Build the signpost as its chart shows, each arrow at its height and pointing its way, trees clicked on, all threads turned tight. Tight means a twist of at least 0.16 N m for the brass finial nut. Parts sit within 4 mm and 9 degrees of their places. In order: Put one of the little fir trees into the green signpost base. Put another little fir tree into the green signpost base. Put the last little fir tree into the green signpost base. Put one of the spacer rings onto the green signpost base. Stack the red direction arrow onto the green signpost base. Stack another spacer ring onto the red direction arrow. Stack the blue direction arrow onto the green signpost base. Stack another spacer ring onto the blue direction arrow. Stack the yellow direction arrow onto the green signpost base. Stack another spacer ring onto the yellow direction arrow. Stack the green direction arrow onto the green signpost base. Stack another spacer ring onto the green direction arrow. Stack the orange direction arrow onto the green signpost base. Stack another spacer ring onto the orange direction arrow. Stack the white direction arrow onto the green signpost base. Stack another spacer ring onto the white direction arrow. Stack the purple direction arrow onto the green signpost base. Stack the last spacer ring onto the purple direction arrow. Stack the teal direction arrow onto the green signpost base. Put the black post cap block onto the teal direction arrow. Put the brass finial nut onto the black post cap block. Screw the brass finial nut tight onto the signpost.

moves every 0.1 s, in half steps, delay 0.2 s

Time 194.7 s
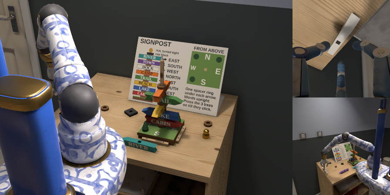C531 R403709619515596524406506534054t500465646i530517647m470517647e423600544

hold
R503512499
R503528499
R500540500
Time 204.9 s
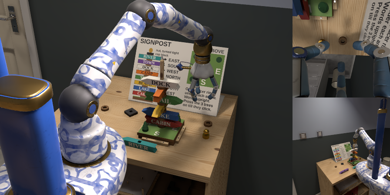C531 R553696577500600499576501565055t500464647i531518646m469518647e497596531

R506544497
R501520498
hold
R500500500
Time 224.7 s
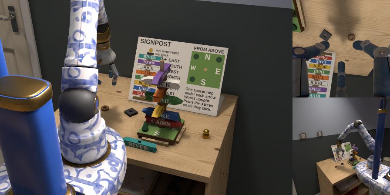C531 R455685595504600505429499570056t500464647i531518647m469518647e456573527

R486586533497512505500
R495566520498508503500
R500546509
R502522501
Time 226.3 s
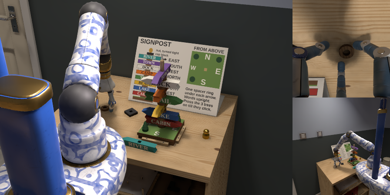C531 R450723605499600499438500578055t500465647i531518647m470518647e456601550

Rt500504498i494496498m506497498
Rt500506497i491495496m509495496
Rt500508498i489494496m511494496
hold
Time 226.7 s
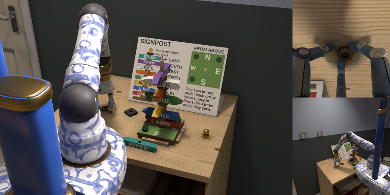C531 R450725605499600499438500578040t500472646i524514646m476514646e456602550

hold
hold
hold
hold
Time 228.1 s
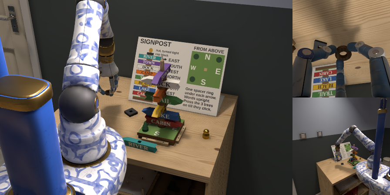C531 R457699600500600500462499592030t500480644i523510645m477510645e456583537

R550388468501574498500
R550388468498574499500
R552390469498574499500
R557392468501574498500
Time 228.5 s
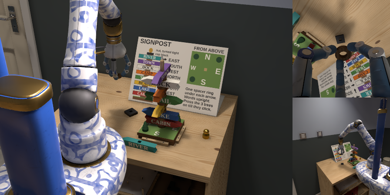C531 R467675593501600501516498599030t500480644i523510645m477510645e455570522

R560396463501574498500
R568402456500574500500
R573412452500574500500
R580422444500574500500
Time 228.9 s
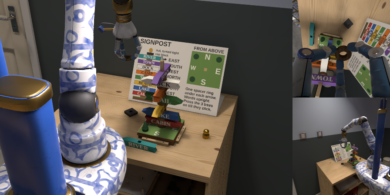C531 R479651585502600502566498575030t500480644i523510645m477510645e455563510

R581434438501570498500
R581450438501552498500
R574466445498532499500
R555488460498516499500
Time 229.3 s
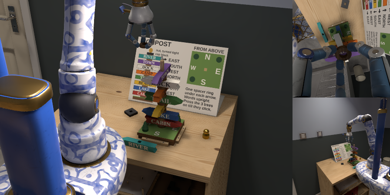C531 R496634573502600502595497530030t500480644i523510645m477510645e457559500

R535504474
R516506488
hold
R500500500
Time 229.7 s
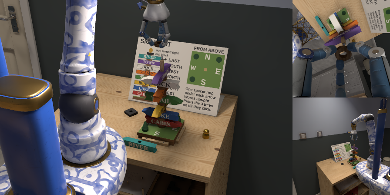C531 R508630564503600501599497515030t500480644i523510645m477510645e459558497

hold
R500500500
R503510502498500499500
R508520502
R508528502
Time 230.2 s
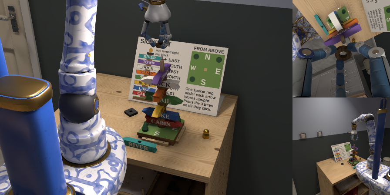C531 R509631564503600501599497516030t500480644i523510645m477510645e460558497

R504532500
R502536501
R500538500
R500540500
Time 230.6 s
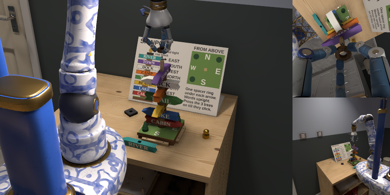C531 R510636564503600500599497516030t500480644i523510645m477510645e460559499

R500540500
R500546500
R500550500
R500542500t500497501i494500499m506500499
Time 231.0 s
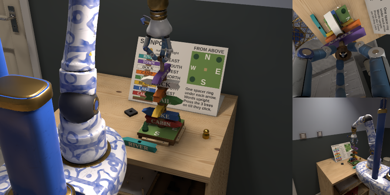C531 R510645564503600500599497515030t500480644i522510645m477510645e461560502

R500532500t500491502i501504500m499504500
R498516499t500488502i505507501m495507501
Rt500490502i506507501m494507501
Ri507506502
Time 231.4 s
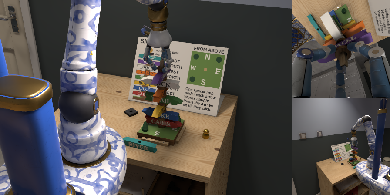C531 R511655564503600500599497515033t500477645i523510646m477510645e462561505

Ri506505502m498501501
Ri506504501
R500502500498500499500i505504501
Ri505503501
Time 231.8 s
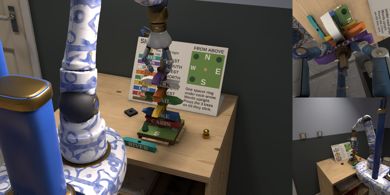C531 R510655564504600501599496515049t500467647i527516646m471517646e462561504

hold
hold
Ri503502502
hold
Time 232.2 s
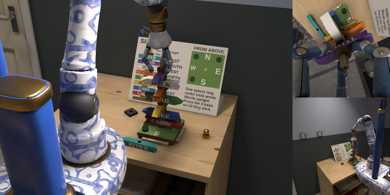C531 R510655564504600500599496515051t500467647i530517646m471516647e461561504

R492494498i502501502
R480486495
R459484491500498500500i499499500
R438488484498494499500t500499500i498498499m499500500
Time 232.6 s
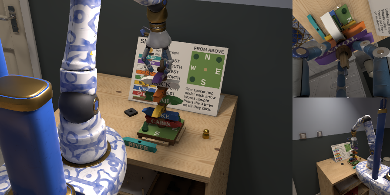C531 R510655564504600500599496515052t500467647i531518648m471516647e461560504

R428500480497486498500t500498500i499499499m498501500
R429516479493476496500
R437530478491468495500
R441538478491466495500
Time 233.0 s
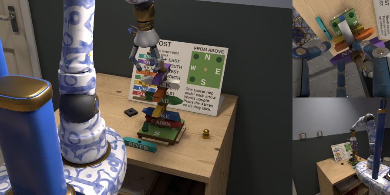C531 R497653561505600499598495521052t500466647i530517647m471517647e457557496

R447544479491466495500
R454550476489466496500
R462556474489466496500
R471560474490468497500
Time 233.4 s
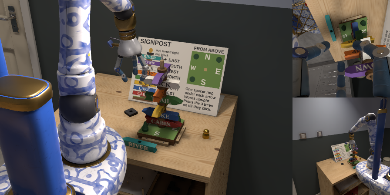C531 R485661556511599495589493545054t500465647i530517647m470517647e454557493

R480564475489468499500
R490564476488466498500
R499566477489466496500
R507568479488468498500
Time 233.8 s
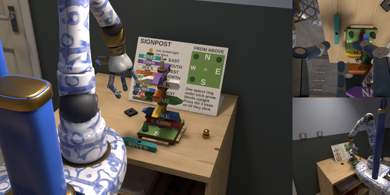C531 R478674550516598490575495566054t500465647i530517647m470517647e453558498

R515566481489468499500
R522566485489468499500
R524572486489472499500
R524578490491478500500
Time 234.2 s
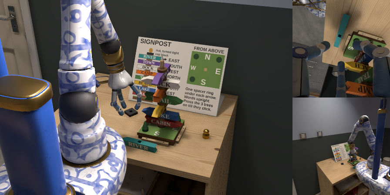C531 R480689545521597485555501583054t500465647i530517647m470517647e452562509

R517566494496486500500
R508546498
R501526498
hold
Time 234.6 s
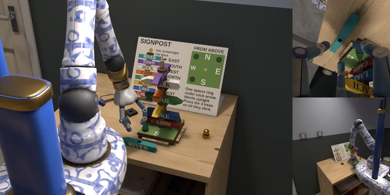C531 R485705543524596482541507591054t500465647i530517647m470517647e454571524

hold
R500512500
R500528500
R500540500
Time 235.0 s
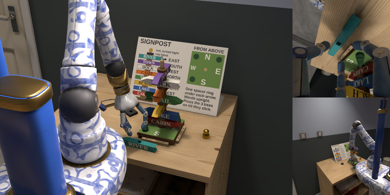C531 R485709542524596483540506591054t500465647i530517647m470517647e454573527

R500546500
R500542500
R500532500t500503500i497498500m503498500
R500522500t500509500i492495500m508496500
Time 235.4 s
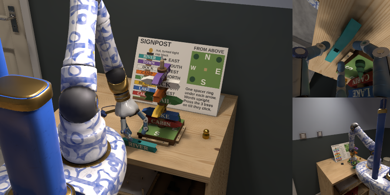C531 R485717542524595483541506591054t500465647i530517647m470517647e453580534

R500514500t500512500i489494500m511494500
R500508500t500513500i488494500m511494500
R500506500t500513500i488493500m511493500
R500504500t500505498i494496497m505496497
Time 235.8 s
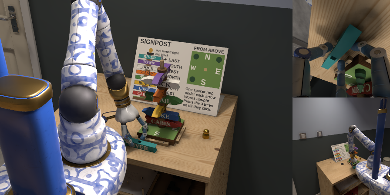C531 R485723542524595483540506591039t500473647i524514647m476514647e453584539

R500504500t500515492i485488490m515489490
Rt500524485i477482481m524483481
Rt500527484i477481482m523482482
Rt500528484i486482487m514482488
